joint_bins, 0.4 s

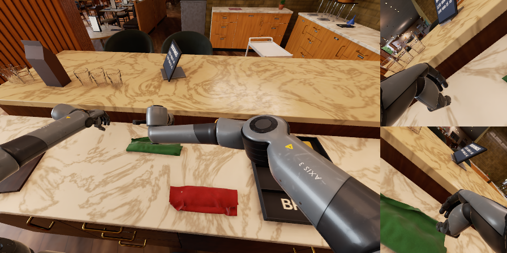R joints 82 4 -95 62 46 -63 93, 627 181 94, 3 0 -100, 100 2 3, 20, tips 17 28 123, 25 66 124, 6 65 124, -14 65 121. L joints 28 70 -41 77 66 -32 15, 645 511 72, 9 1 -100, -100 -1 -9, 21, tips 17 -28 123, 25 -65 125, 6 -65 125, -14 -65 121. Torso joints 808. Base. Head 6 46. Camera 131 8 644, 69 7 -72, 10 -100 0

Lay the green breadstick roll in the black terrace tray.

128 123 129 127 129 124 129 164 128 111 128 129 145 128 128 144 128 127 142 128 124 132 131 128 152 137 97 55 128 128 128 128 128 128 128 128 128 128 128 128 128 128 128 128 128 128
